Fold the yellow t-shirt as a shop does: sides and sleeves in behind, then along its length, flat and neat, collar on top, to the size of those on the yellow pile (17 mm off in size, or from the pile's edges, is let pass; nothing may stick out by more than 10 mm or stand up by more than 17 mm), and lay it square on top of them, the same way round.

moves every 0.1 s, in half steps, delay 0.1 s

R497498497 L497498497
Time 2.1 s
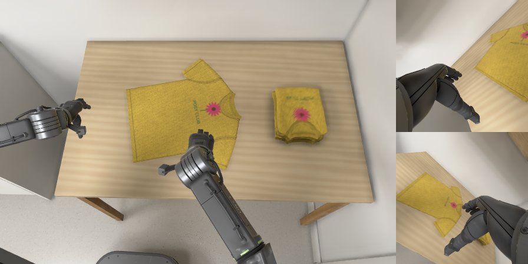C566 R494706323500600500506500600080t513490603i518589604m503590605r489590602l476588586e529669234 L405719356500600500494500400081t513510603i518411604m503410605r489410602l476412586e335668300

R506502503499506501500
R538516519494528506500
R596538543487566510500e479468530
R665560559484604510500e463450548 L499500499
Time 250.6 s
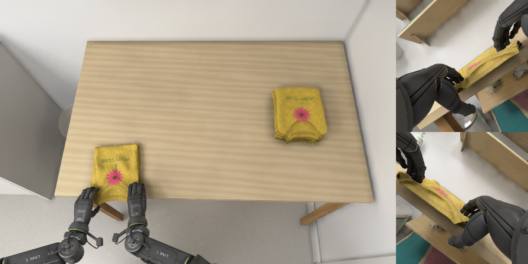C566 R433788314484578560495438579057t513504604i517574605m503575605r490575602l476577591e505741239 L399788310513578561500561421058t512496605i518425605m503425605r489425602l476424591e324753239

hold
hold
hold
Lm501501500
hold
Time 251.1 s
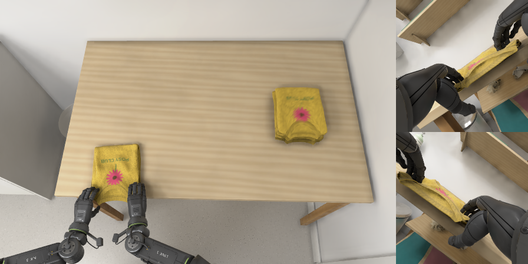C566 R433788314484578560495438579058t513504604i517574605m503575605r490575602l476577591e505741238 L399788310513578561500561421059t512496605i518425605m504425605r489425602l476424591e324753238

R499500496500502500500 L500500497500502500500
R499502493 L500502497
R497502489500504500500 L500502497500504500500
R499500487 L499502496499504501500m500502500
R497500486500504500500 L499500496499506501500
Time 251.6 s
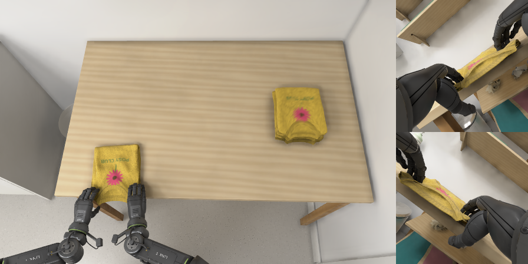C566 R433788313485578561496438579058t513504604i517575605m503575605r490575602l476577591e505742238 L399789310514578561498561421059t512496605i518425605m504424605r489425602l476424591e323753238

R497500486500504500500m500499500 L499500496
R497500486500504500500 L499502496500506500500m499503500
R499500484500504500500 L497502494
R499500484500504500500m500498500 L499502493500506500500m499503499
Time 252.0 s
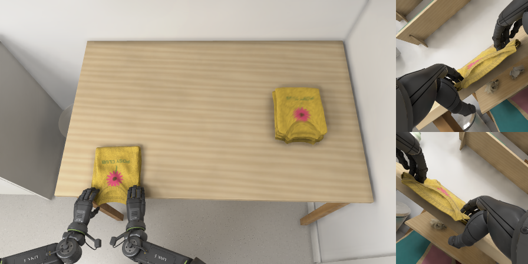C566 R433788311486578561498438579058t513504604i517575605m503575605r490575602l476577591e504743237 L399789309515578560496561421059t512496605i518425605m503424605r489425602l476424591e322752238

R499502484500506500500 Li500502500
R499502487 L499500496500504500500m500504500
R497500489500504500500 L499500496500504500500
Ri500500501
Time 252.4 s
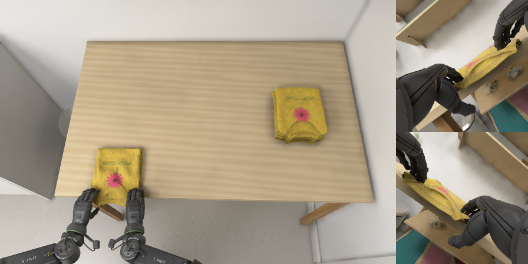C566 R432789309488578561500438579058t513504604i517575605m503575605r490575602l476577591e504744236 L399789309516578560494562421059t512496605i517425605m503424605r489425602l476424591e321752238

L500502497m500504500
R500500497m501498500 Li501502500
Lm501505500
hold
Ri501499500
Rt500507500i500498499m499495500r500495500l501495501 Lt500495500i500506500m500506500r500505500l500505500
R500496500 L500498500m500505500
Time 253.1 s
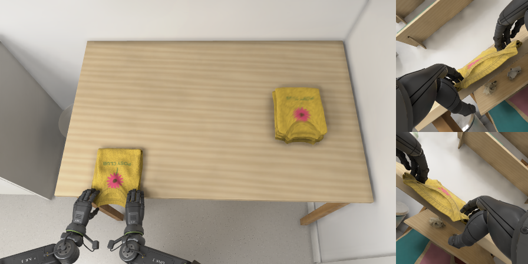C566 R432789308488578561500438579058t513504604i518575606m504575605r490575602l476576591e504744236 L399789309517578560493562422058t512496605i518426605m504425605r489425602l477424591e320752238

Rt500506501i500496500m500495500l500495500 Lt500495500m499500500r500505500l500505500
R500494503t500505500i500494500m500495500r500495500l500497500 L500496503t500496500i499506500r500505500l500505500
R500494503i500494500m500495500r500495500l500497500 L500496503t500496500m500499500r500505500l500506500
R500494503t500503500i500495500m500495500r500495500l500496500 L500494503t500496500r500505500l500505500
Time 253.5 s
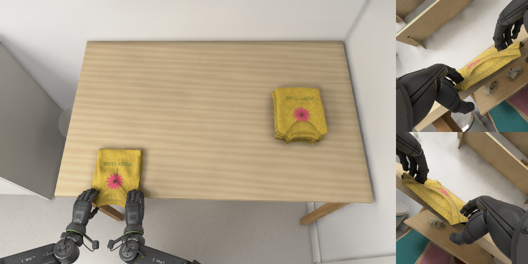C566 R432788309488578561501438579045t513512604i518570605m503571605r490568602l477570592e504744236 L399788309517578560493562422050t512490605i518429605m503425605r489432602l477432592e320751238

R500494503t500503500i500495500m500495500r500495500 L499494501t500496500i500505500r500505500l500505500
R500494503t500503500i500495500m500495500r500495500l500497500 L499494501t500496500i500505500r500505500l500505500
R500492503t500504500i500495500m500494500r500494500l500496500 L500494503t500496500i500505500r500505500l500505500
Ri500495500m500494500r500494500 L500494503t500496500i500505500r500505500l500505500
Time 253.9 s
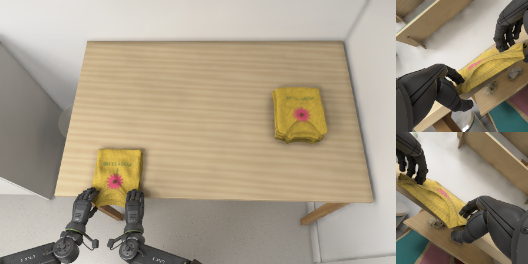C566 R432787309488578561500438579037t513516604i518565605m503566606r490562602l477565592e504743237 L399787310517578560493562421043t512485605i518433605m503425605r489437602l477439592e320751238

R501494501t500504500i500495500m500494499r500494500l500497500 L501494501t500496500i500505500r500505500l500505500
R501494501t500504500i500495500m500494499r500494500l500496500 L501494501t500496500i500505500r500505500l500505500
R500494503t500504500i500495500m500494500r500494500l500496500 L501494501t500496500i500505500r500506500l500505500
R500494503t500504500i500495500m500495500r500494500l500496500 L500494503t500496500i500505500r500506500l500505500
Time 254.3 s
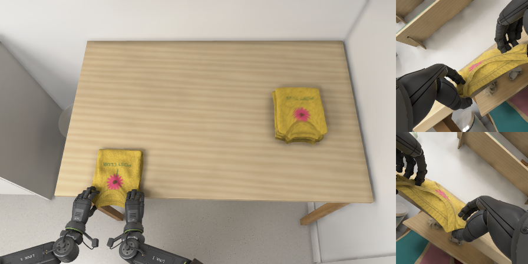C566 R432786310488578561500438579027t513520604i518560605m503560605r490554603l477561592e504743237 L399787310517578560493561421037t513481605i518438605m503425605r489442602l476445592e320751239

R500496503t500504500i500495500m500495500r500494500l500495500 L500494503t500496500i500506500r500506500l500505500
Rt500504500i500494500m500494500r500494500l500495500 L499494501t500496500i500506500r500506500l500505500
R500500503t499504500i500494500m500494500r500494500l500494500 L499494501t500496500i500506500r500506499l501505500
R500498503t499505500i500493500m500493499r500494499l500494500 L501494501t500496500i500507500r500507499l501505500
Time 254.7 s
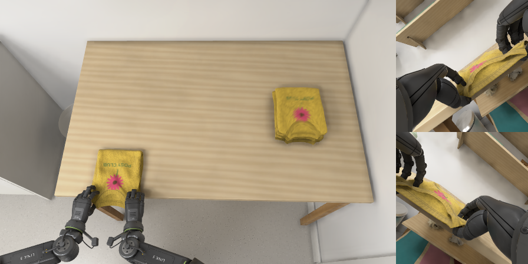C566 R432786310488578561501438579018t513524605i518555606m503556606r490547603l477555592e504743237 L399786311517578560493561421029t513476605i518443606m503425605r489449603l476451592e320751239

Rt500505500i500493499m500493499r500494499l500494500 L501496501t500495500i500507499r500506499l500505500
Rt500506500i500491499m500493499r500494500l500494500 Lt500495500i500508499r500505500l500505500
Rt500507499i500491499m500493499r500496500l500494500 L500502500t500495500i500508499r501505500l500505500
R500504497t500508499i500491499m500498499l500494500 Lt500494499r501506500
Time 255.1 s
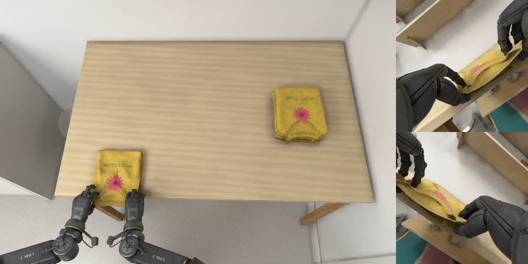C566 R432785311488578561501438579012t512526605i518550607m503552607r489540603l476547592e504742237 L399785311517578560493562421023t513472605i518449606m503425605r489455602l477458592e320750239

R500504497t501512497i499492497m500495498r500501499l501497499 Lt500493499i500503499r500506500
Rt502525491i498485494m500490496r500500499l501498499 Lt500493499r500505499
R499502499t504535483i498478490m501487495 Lt500493499
Rt505535481i498477489m501486494 Lt500493500
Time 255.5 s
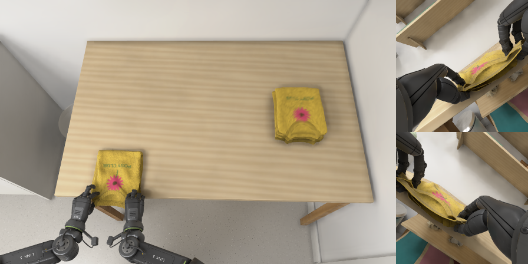C566 R432785311488578562501438578007t512531605i517549607m503551606r489541602l477542591e504743237 L399785311517578560493562422020t513469605i518448607m503425605r489459604l477460592e321750239

Lt500493499
R500504500 Lt500491497i499509498m500503500r501491499l499493501
Lt502479490i499516495m500507500r501487499l500484500
Rl500499500 Lt504468482i498522491m500510499r501489499
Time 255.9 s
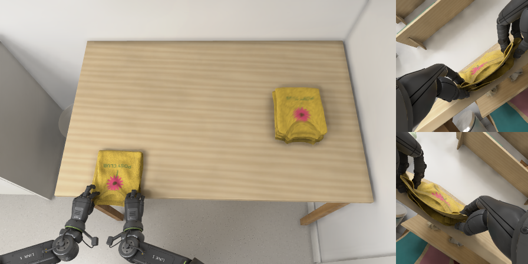C566 R432784311488578562501438578004t513533604i519549607m503551607r489541602l477542591e504742237 L399785311517578560493562422017t513466606i518447607m503426605r489457603l477459592e321751239

Lt504466480i498525489m500509498
Lt504470482m500506499r500500499l500498500
Lr500505498
Lr500504499
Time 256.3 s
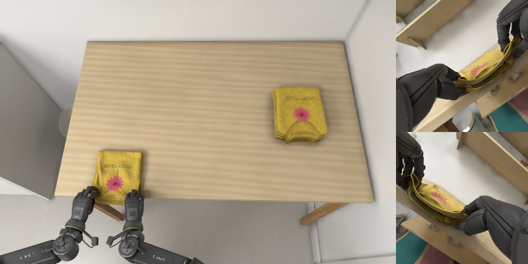C566 R432784311488578562501438578004t513534604i519549607m503551607r489541602l477541591e504742237 L399785311517578560493562422004t509457602i518446607m503434604r489447602l477445592e321751239

Li498527489m500504499
Lr501503499
Lt508474484
hold
R500504500 L499502499
R500500500 L499496499t507473484m500504499l500501500
R500494500 L499490499
R500488497 L499484501i497528488m500505499
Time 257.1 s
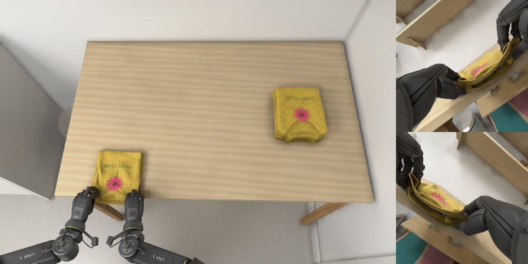C566 R432784311488578562501438579003t514534604i519549607m503551607r489541602l477541591e504742238 L399785311517578560493562421003t509456602i519446607m503434604r490449601l476446592e320750239

R500482497 L499478501
R499480496 L500476500
R500478497 L500474497
R500478497 L500476497t509474484i496526489r500501500
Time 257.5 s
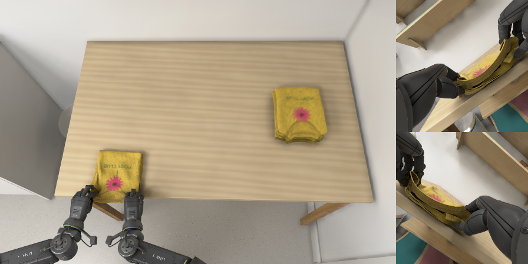C566 R432781311488578561500438579002t514535604i520549607m503550607r489540602l477541591e505741238 L399781312517578560493561421002t507456602i520449607m503434604r490450601l476446592e320750240

R500480497 L500480500
hold
Lt510473484r500501500
L500496497l500501500
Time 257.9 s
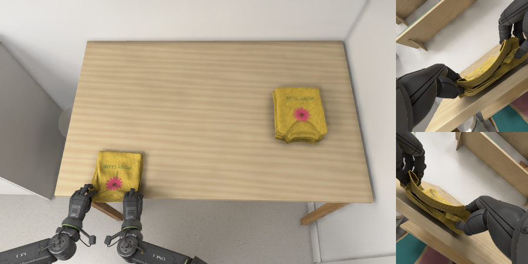C566 R432779311488578561501439579002t514535604i520549607m503550607r489540602l477541591e506741238 L399779312517578560493561421001t507455602i520450607m503434604r490451601l476446592e319749240

Lr500502500
Lm500506499
hold
R500494500 L500494500
R500486503497500500500 L500486503497500500500
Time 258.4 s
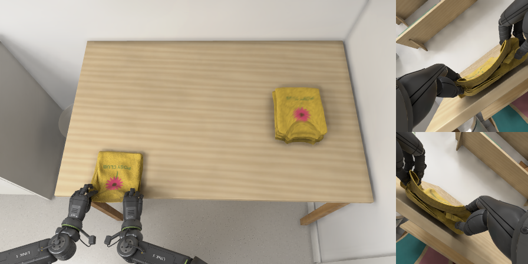C566 R432779311488578561501438579002t514535604i520549607m503550607r489540602l477541591e506741238 L399778312517578560493561421000t506455602i520450607m503434605r490452601l476447592e319749240

R501476507496500501500 L500478508
R501470510494500500500 L500470511494500500500
R501466510494500500500 L500466511494502500500
R501462513494498500500e507474518 L500464511493502499500
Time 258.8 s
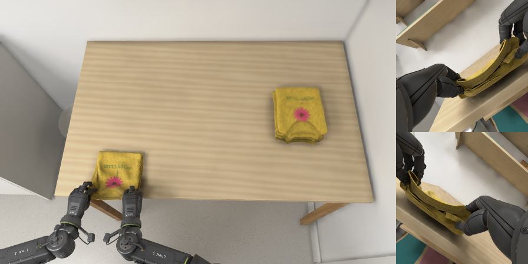C566 R433775312488580559501441581002t514535604i520549607m503550607r489540602l477541591e507738239 L399774313517580558493559420000t506455602i520451607m503434605r490452601l476447592e319747242

R501460513493498501500 L500462511493500499500e496478524
R501460513493498501500 L500460511493500499500
R500462511493500501500 L500460511494500500500
R500464511493500501500 L500462511494500500500i496524489
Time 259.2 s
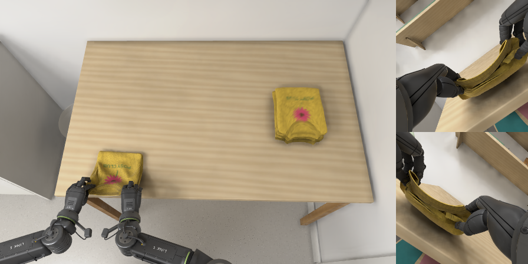C566 R433768315487582555500444583002t514534604i520549607m503550607r489540602l477541591e508734242 L399768316518582554494556417000t506455602i520451607m503434605r490452601l476447592e318744246

R501466510 L500466511494500500500
R501468510496500501500 L500470508494500500500
R501476507 L501476507
R500486503497500500500
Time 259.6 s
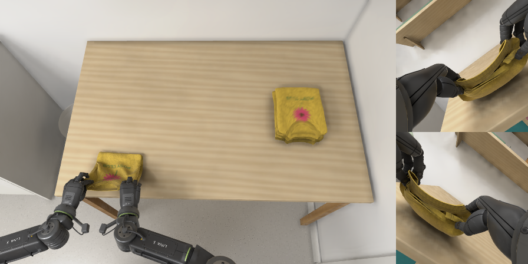C566 R433763316486584553501447584002t514534604i520549607m503550607r489540602l477541591e508731244 L399763317518584552494553416000t506455602i519451607m503434605r490452601l476447592e318741248

hold
R500498497
hold
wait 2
R501492507497500500500 L499492507497502500500
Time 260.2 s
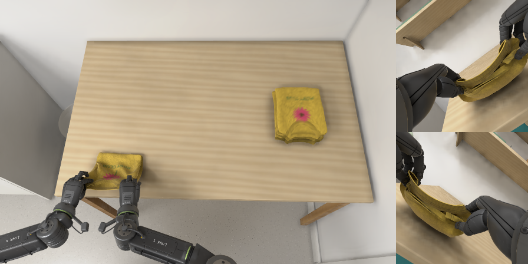C566 R433763317487584552501447585002t514534604i520549607m503550607r489540602l477541591e509731244 L400763318518584552494553416000t506455602i519451607m503434605r490452601l476447592e319741249

R501484518 L500484517494502500500
R503474528494500500500 L501476527492500500500
R501470533492500500500e496470524 L501472533492500500500
R503466537489500500500 L503466537490500501500
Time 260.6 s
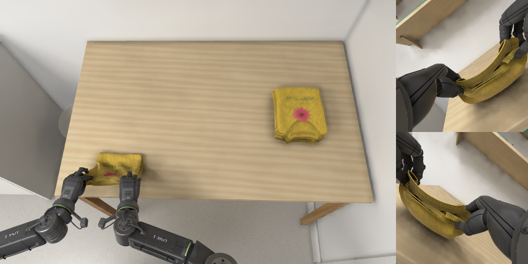C566 R433760321487586550501450587002t514534604i520549607m503550607r489540602l477541591e508728246 L400760322518586548493550414000t506455602i519451607m503434605r490452601l476447592e319739252

R501464538489500500500 L503466540489500500500
R501462541489500500500 L503462540489500500500
R503462542489500500500 L501462541489500500500e514464534
R503464542489500500500 L501462541487500501500
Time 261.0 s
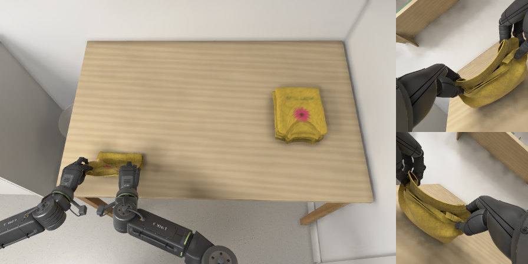C566 R434754327487589544501456590002t514534604i520549607m503550607r489540602l477541591e506723251 L400754328517589542493544410000t506455602i519451607m503434605r490452601l476447592e322734257

R504464541489500500500 L503464542487500501500
R503464540490500501500 L501466541490500501500
R504466538490500501500 L501468538490500501500
R501470533492500500500 L501470533492502500500
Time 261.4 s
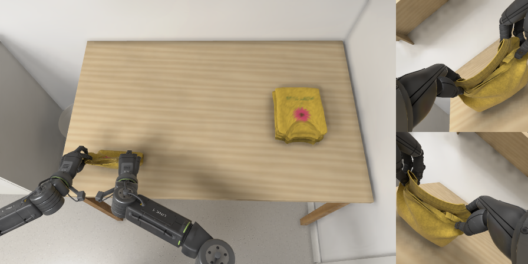C566 R434750334486591538501461592002t514534604i520549607m503550606r489540602l477541591e505719254 L400750335517592537493538408000t506455602i519451607m503434605r490452601l476447592e324730261

R501472527492500500500 L500474528492500500500
R501480518 L498482518
hold
hold
